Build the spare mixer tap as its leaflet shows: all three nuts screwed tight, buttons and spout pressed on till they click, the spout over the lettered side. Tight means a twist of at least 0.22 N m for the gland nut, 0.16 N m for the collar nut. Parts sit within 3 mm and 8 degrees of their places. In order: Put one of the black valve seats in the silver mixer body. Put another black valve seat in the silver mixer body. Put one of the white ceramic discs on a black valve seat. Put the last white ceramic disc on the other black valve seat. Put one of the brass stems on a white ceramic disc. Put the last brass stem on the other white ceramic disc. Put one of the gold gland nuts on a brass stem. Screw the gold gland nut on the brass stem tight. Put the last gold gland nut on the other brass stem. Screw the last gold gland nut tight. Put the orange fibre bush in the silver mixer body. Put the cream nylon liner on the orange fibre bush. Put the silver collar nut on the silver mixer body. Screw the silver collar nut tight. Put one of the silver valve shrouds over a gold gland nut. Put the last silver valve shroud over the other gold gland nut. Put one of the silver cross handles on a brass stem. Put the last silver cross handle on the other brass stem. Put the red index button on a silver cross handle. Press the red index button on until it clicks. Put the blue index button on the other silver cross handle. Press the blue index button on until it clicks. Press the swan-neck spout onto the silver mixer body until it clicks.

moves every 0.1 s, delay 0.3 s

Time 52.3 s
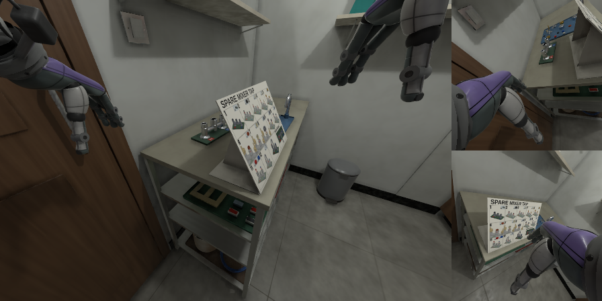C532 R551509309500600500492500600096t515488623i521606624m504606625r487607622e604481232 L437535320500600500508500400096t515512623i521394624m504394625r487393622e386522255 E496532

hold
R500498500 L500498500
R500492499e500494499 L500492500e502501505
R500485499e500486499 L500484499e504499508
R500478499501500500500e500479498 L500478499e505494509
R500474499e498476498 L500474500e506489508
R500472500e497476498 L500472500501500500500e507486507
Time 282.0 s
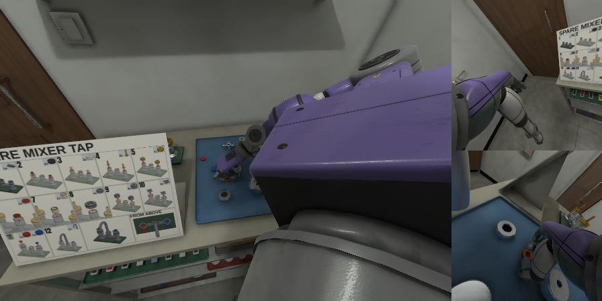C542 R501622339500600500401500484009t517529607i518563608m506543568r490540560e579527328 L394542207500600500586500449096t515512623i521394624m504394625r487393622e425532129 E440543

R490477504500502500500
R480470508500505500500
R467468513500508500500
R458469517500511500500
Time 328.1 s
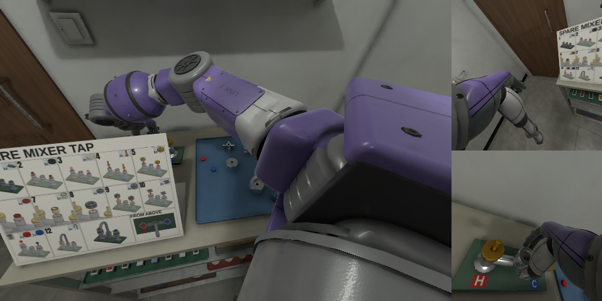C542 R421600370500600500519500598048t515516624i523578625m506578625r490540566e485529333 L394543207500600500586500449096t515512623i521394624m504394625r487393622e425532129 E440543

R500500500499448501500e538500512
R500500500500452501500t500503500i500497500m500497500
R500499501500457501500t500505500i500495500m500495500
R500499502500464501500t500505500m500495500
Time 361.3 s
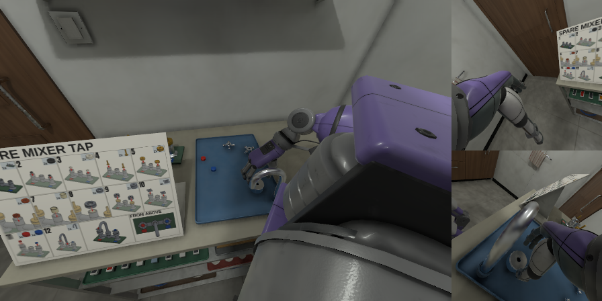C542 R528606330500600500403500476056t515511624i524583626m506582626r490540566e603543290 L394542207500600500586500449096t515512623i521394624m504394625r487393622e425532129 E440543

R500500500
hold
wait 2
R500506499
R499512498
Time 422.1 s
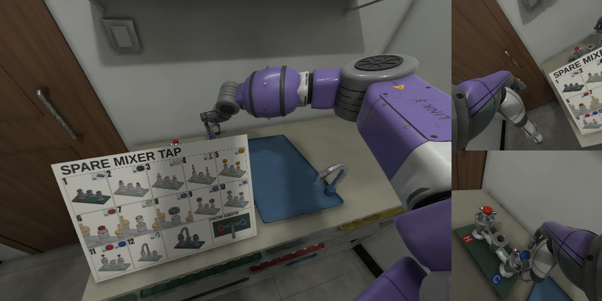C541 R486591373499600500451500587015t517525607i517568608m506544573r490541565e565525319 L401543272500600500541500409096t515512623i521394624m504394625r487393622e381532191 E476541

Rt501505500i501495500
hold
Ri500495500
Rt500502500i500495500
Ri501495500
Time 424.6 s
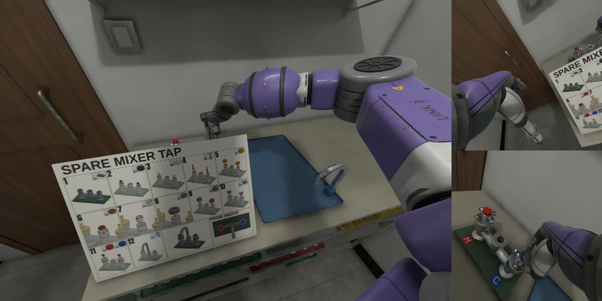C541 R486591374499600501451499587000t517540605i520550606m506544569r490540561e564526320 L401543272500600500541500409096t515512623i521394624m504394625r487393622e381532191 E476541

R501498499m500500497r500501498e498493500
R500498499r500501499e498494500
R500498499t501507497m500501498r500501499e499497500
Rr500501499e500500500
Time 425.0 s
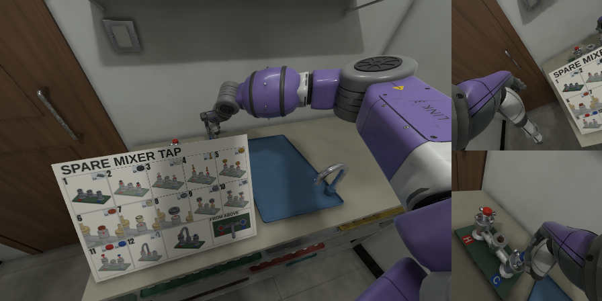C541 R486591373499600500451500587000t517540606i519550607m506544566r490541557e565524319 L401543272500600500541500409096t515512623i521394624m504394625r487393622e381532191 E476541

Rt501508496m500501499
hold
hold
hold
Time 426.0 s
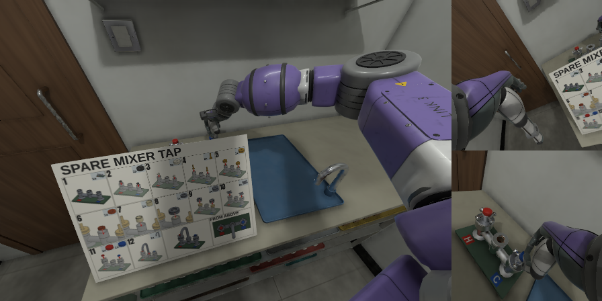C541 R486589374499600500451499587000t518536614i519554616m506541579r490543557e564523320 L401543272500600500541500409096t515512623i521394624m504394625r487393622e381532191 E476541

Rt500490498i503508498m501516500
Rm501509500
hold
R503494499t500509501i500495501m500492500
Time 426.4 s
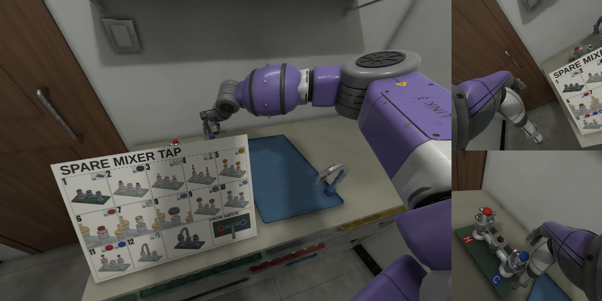C541 R486590373500600500451500587094t516492624i523604625m506597625r490540565e564524319 L401543272500600500541500409096t515512623i521394624m504394625r487393622e381532191 E476541

R509483495t500511501i500490500m500488500
R521472490500502500500t500512501i500490500m500488500
R533468484500503500500t499512500i500493499m500489500
R542469479500504500500t500512500i500492499m500488500
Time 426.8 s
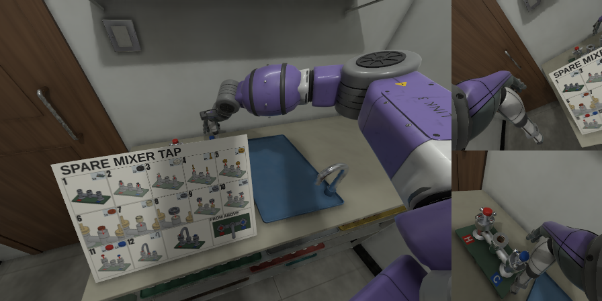C541 R487590373500600500451500587096t515490624i524602626m506603625r490540566e565523319 L401543272500600500541500409096t515512623i521394624m504394625r487393622e381532191 E476541

R546471477500504500500t500512500i500489500m500488500
R547474477499504499500t500511500i500489500m500488500
R548476476499504499500t500510500i500488500m500488500e544499470
R549478475499504499500t500509500i500489500m500495500
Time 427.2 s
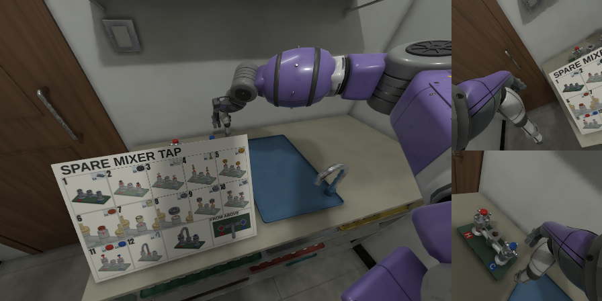C541 R499578367499600501454499589066t515507625i524589626m506586625r490540566e579519314 L401543272500600500541500409096t515512623i521394624m504394625r487393622e381532191 E476541

R550480475499504499500t500502500i500495500m500496500
R551483475499504500500t500503500i500496500
R553487474499504500500t500502499m500497499
R552491474499503499500t500507499i500495499m500496499r500501498
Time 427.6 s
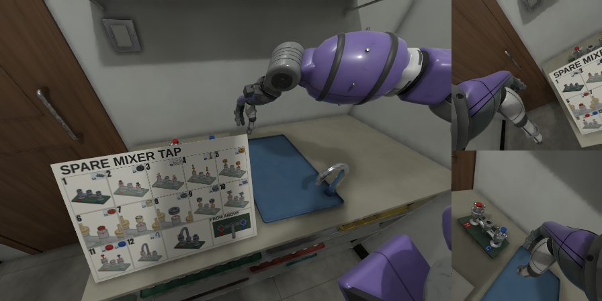C541 R519567357500600501459499591038t515520625i524574626m506572625r490540566e597519302 L401542272500600500541500409096t515512623i521394624m504394625r487393622e381532191 E476541

R552494474499503499500t500501500i500499500m500499500r500500501
R553498474499504499500i500501500m500501500r500500501
R553501474499504500500
R553504474499504500500m500501500
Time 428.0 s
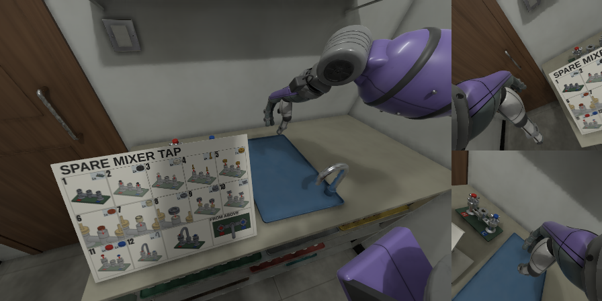C541 R542561346500600501465499594028t515525624i524568625m506569625r490541565e615532281 L401542272500600500541500409096t515512623i521394624m504394625r487393622e381532191 E476541

R553507474499504499500
R553512474499504499500
R549516476499503499500e501531452
R538519482500503499500
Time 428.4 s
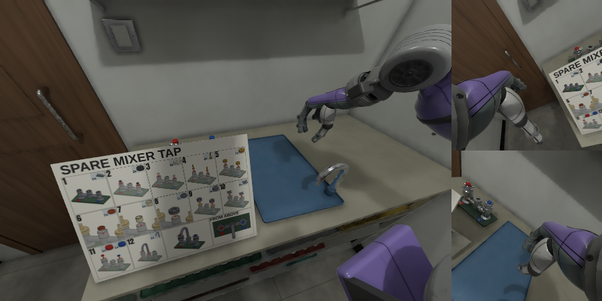C541 R564562335499600501470499595032t515523624i524570625m506570625r490540566e622545261 L401542272500600500541500409096t515512623i521394624m504394625r487393622e381532191 E476541

R522521490
R507517496
R501509499499500500500
R500502501
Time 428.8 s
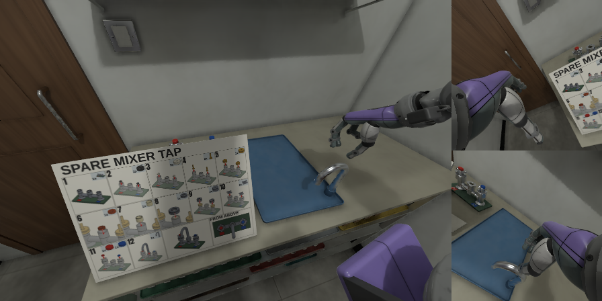C541 R581567327500600501474499597032t515523624i524570625m506570625r490540566e621554247 L401543272500600500541500409096t515512623i521394624m504394625r487393622e381532191 E476541

hold
R500500500
hold
hold
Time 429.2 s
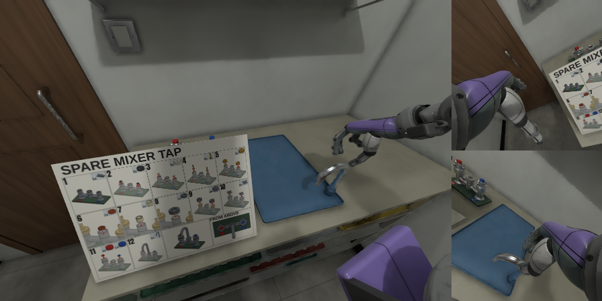C541 R583572326500600500475500597032t515523624i524570625m506570625r490540566e621556243 L401543272500600500541500409096t515512623i521394624m504394625r487393622e381532191 E476541

hold
R500507500
R499514499
R499517499e498507493
R500516499
R500512500
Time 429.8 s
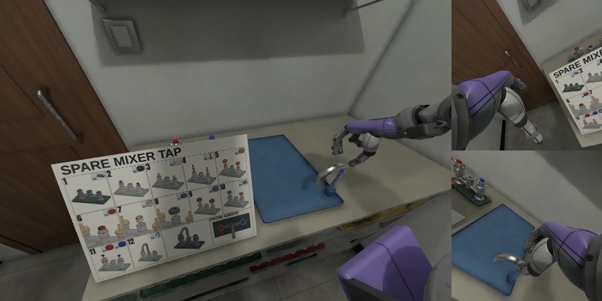C541 R583573326500600500475500597032t515523624i524570625m506570625r490540566e621556243 L401543272500600500541500409096t515512623i521394624m504394625r487393622e381532191 E476541

R500508500
R500504500
hold
hold
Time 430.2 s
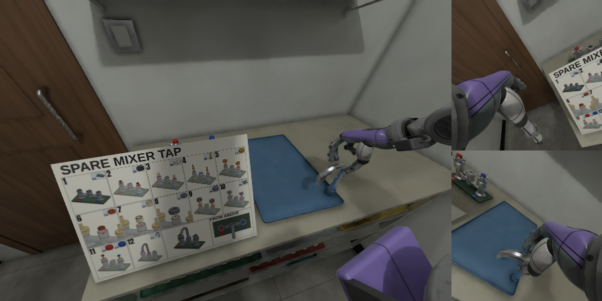C541 R582579325500600500475500597032t515523624i524570625m506570625r490540566e621557240 L401542272500600500541500409096t515512623i521394624m504394625r487393622e381532191 E476541

Rt500503500i500498500m500498500
Rt500505500i500495500m500496500
Rt500505500m500496500
Rt500504500i500495500m500496500
Rt500504500i500495500m500496500
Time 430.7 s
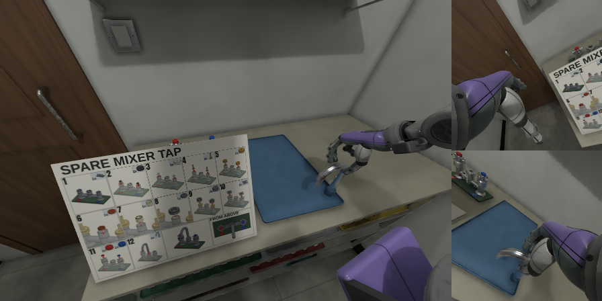C541 R582580325500600500475500597029t515525624i524569625m506569625r490540566e620558240 L401543272500600500541500409096t515512623i521394624m504394625r487393622e381532191 E476541

Rt500504500i500495500m500496500
Rt500504500i500495500m500496500
Rt500499500i500500499m500496500
R500501500500499500500t500505498i499497499m500499499
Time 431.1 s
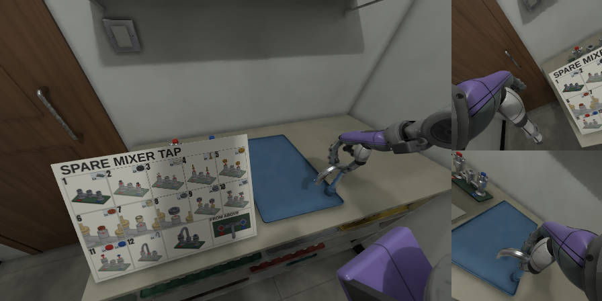C541 R582580325500600500475500597018t515530624i524563626m506564625r490540566e620558240 L401543272500600500541500409096t515512623i521394624m504394625r487393622e381532191 E476541

Rt501514496i499494498m500496498r500500497
Rt502522492i499490497m500493496
R500500500t502522492i498489496m499491496r500500497
Rt502521493r500500497
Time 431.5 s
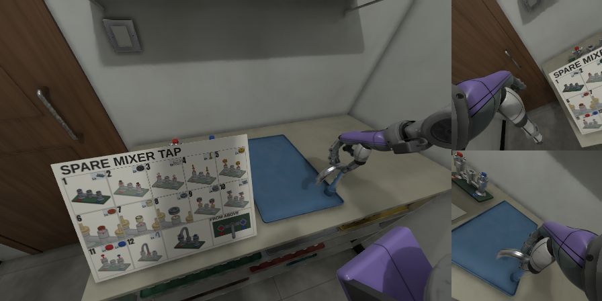C541 R582580326500600500474500597016t515530624i524561625m506562625r490540566e620558240 L401543272500600500541500409096t515512623i521394624m504394625r487393622e381532191 E476541

Rt502520493r500500497
Rr500500497
Rr500500497
hold
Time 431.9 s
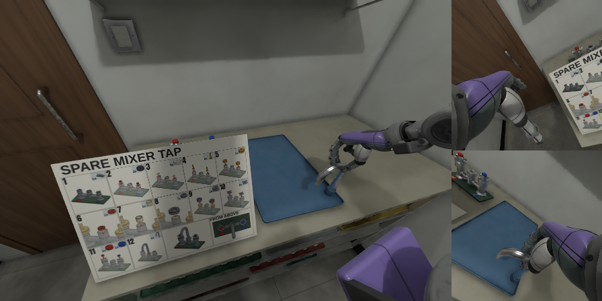C541 R582580326500600500474500597014t515532624i523561625m506561624r490540562e620558240 L401543272500600500541500409096t515512623i521394624m504394625r487393622e381532191 E476541

R500499500r500501498
R500496500
R500490500
R500479500r500501499e501497510
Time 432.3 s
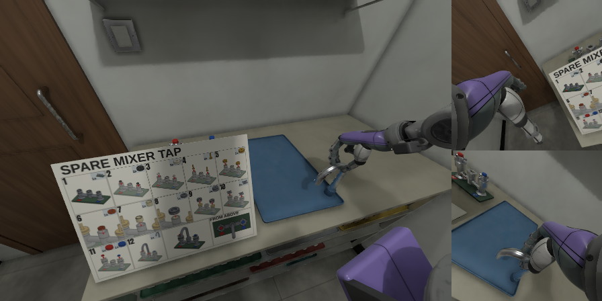C541 R582580326500600500474500597014t515532624i523561625m506561624r490540558e620558240 L401543272500600500541500409096t515512623i521394624m504394625r487393622e381532191 E476541

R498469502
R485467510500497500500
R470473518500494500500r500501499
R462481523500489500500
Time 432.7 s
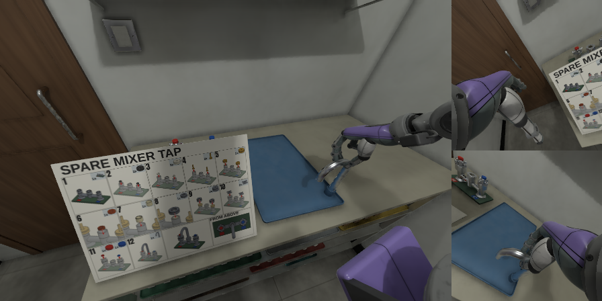C541 R582574325500600500474500597014t515532624i523561625m506561624r490542557e621557241 L401542272500600500541500409096t515512623i521394624m504394625r487393622e381532191 E476541

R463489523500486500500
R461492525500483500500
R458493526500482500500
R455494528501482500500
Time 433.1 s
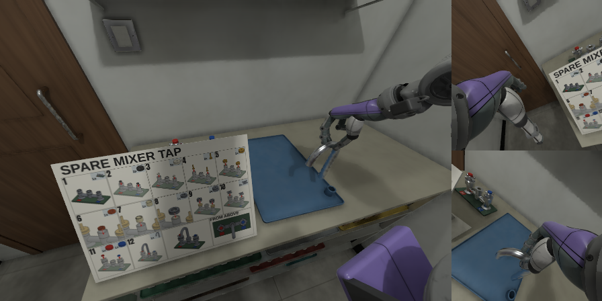C541 R571564333500600500463500593014t515532624i523561625m506561624r490543556e622548255 L401543272500600500541500409096t515512623i521394624m504394625r487393622e381532191 E476541

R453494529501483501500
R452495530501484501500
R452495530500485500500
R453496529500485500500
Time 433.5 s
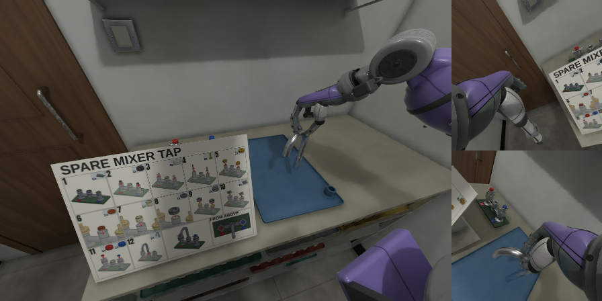C541 R553562344501600500441500581013t515533624i523561625m505560624r490543556e619537272 L401543272500600500541500409096t515512623i521394624m504394625r487393622e381532191 E476541

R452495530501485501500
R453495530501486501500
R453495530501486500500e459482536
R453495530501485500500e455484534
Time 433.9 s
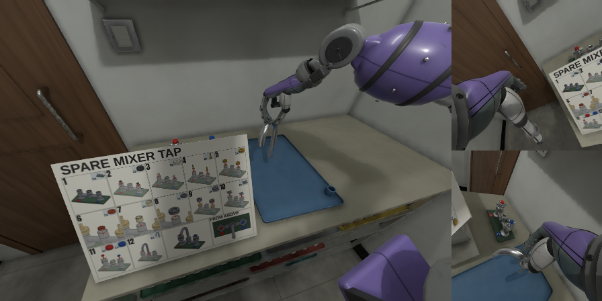C541 R533560356501600499425501566013t515533624i523561625m505560624r490543556e608526291 L401543272500600500541500409096t515512623i521394624m504394625r487393622e381532191 E476541

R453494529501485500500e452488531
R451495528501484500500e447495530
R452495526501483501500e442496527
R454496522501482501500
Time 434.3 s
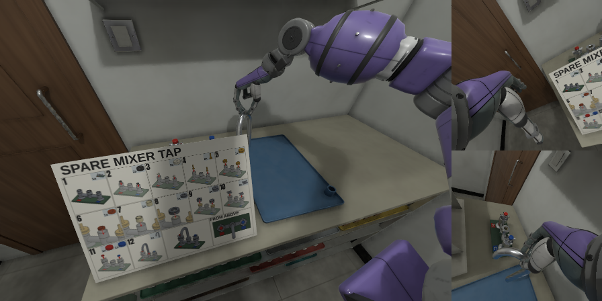C541 R511558369501600499412501547013t515533624i523561625m505560624r490543556e586518309 L401543272500600500541500409096t515512623i521394624m504394625r487393622e381532191 E476541

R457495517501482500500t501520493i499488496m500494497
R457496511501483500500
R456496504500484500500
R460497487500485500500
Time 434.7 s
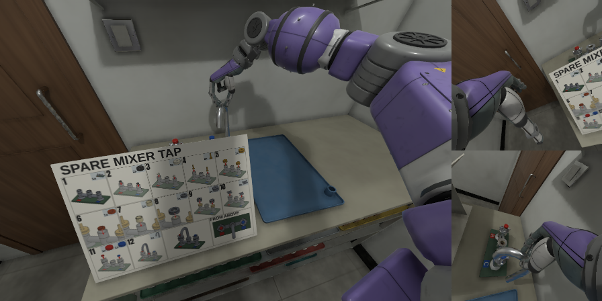C541 R494556378500600500403500526013t515533624i523561625m505560624r490543556e568517317 L401543272500600500541500409096t515512623i521394624m504394625r487393622e381532191 E476541

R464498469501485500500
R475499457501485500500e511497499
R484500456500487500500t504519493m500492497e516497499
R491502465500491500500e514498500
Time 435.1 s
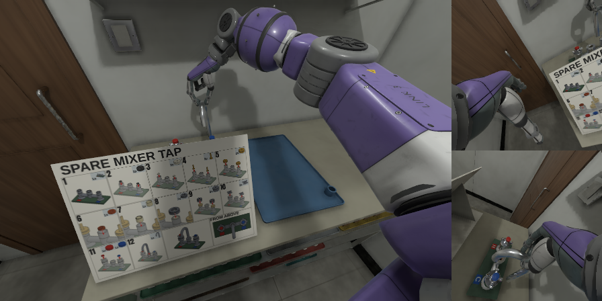C541 R477555376500600500400500503013t513533624i524560625m506561624r490543556e545519321 L401543272500600500541500409096t515512623i521394624m504394625r487393622e381532191 E476541

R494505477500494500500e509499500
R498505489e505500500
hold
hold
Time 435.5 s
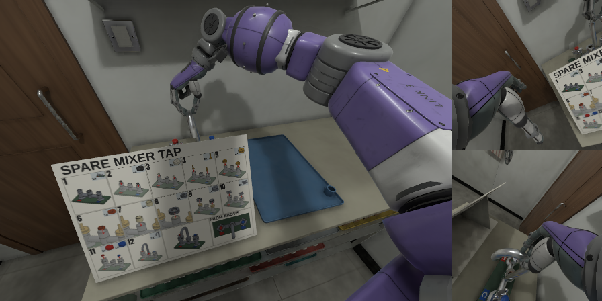C541 R470556360500600501401501486013t514533624i524561625m506561624r490543556e549518321 L401543272500600500541500409096t515512623i521394624m504394625r487393622e381532191 E476541

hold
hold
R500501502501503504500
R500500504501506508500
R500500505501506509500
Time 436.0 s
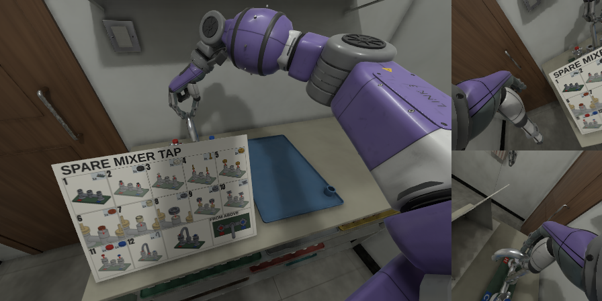C541 R470557359500600501401500485013t515533624i524561625m506561624r490543556e550518321 L401543272500600500541500409096t515512623i521394624m504394625r487393622e381532191 E476541

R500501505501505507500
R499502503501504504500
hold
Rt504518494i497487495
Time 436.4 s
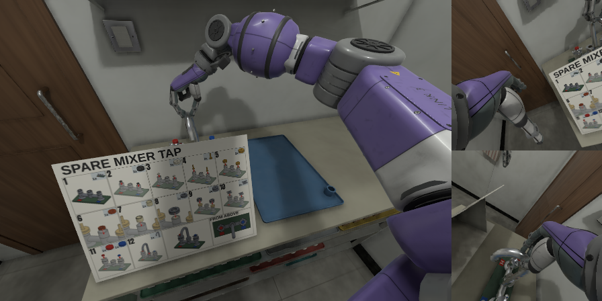C541 R469556360492600502401492491012t515534623i524561625m506561624r490543556e555520321 L401543272500600500541500409096t515512623i521394624m504394625r487393622e381532191 E476541

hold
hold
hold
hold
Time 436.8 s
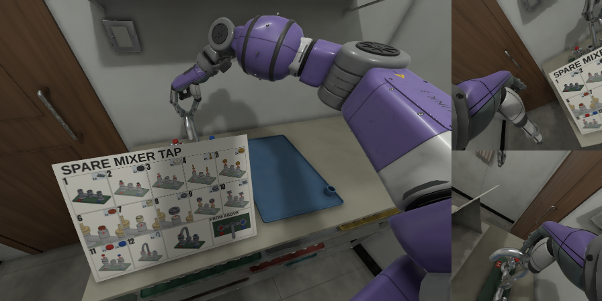C541 R469556360489599503401489494012t515534623i524562626m506561624r490543556e557521320 L401543272500600500541500409096t515512623i521394624m504394625r487393622e381532191 E476541

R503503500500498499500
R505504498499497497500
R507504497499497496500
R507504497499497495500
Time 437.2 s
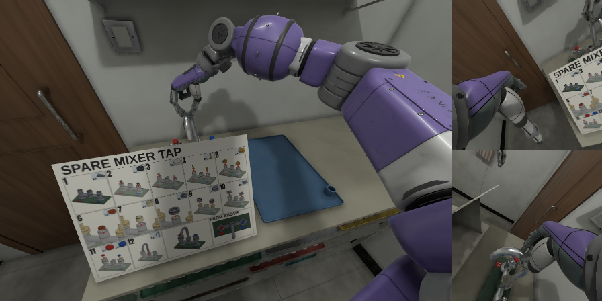C541 R469556360489599503401489494012t516534623i524562626m506560624r490543556e557520320 L401543272500600500541500409096t515512623i521394624m504394625r487393622e381532191 E476541

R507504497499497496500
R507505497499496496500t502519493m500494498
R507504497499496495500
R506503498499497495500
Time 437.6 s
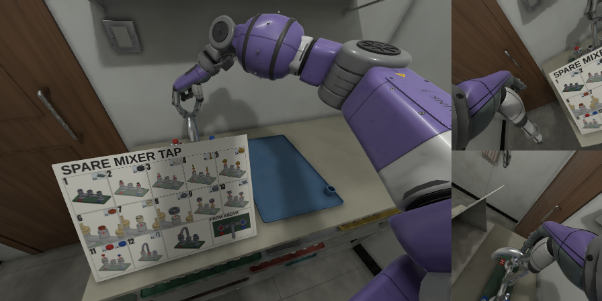C541 R471557359493600502401493490013t516533624i524561625m506560624r490543556e557520320 L401543272500600500541500409096t515512623i521394624m504394625r487393622e381532191 E476541

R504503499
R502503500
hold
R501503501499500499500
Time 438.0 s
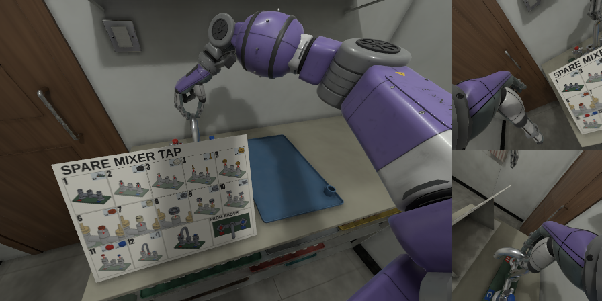C541 R474557358498600501401498485013t516533624i524561625m506560624r490543556e556519320 L401543272500600500541500409096t515512623i521394624m504394625r487393622e381532191 E476541

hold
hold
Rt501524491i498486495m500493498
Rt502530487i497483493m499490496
